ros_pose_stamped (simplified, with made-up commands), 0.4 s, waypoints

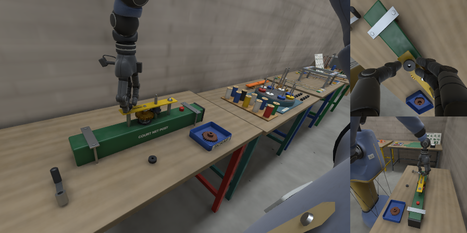R 675 -53 182, 0 0 -100, 76 -65 0, 35, tips 0 -29 177, 15 28 178, -15 28 178. Camera 152 163 472, 65 -56 -51, -60 -79 11
pose: {position: {x: 0.6750, y: -0.0527, z: 0.1821}, orientation: {x: 0.909, y: 0.417, z: 0.000, w: 0.001}}
gripper: {position: 0.0346}
thumb: {thumb_x: 0.0000, thumb_y: -0.0291, thumb_z: 0.1769}
index: {index_x: 0.0152, index_y: 0.0279, index_z: 0.1783}
middle: {middle_x: -0.0152, middle_y: 0.0280, middle_z: 0.1777}

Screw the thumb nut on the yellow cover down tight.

pose: {position: {x: 0.6747, y: -0.0534, z: 0.1799}, orientation: {x: 0.790, y: 0.613, z: -0.002, w: 0.003}}
gripper: {position: 0.0087}
thumb: {thumb_x: 0.0000, thumb_y: -0.0192, thumb_z: 0.1755}
index: {index_x: 0.0152, index_y: 0.0188, index_z: 0.1774}
middle: {middle_x: -0.0152, middle_y: 0.0197, middle_z: 0.1775}
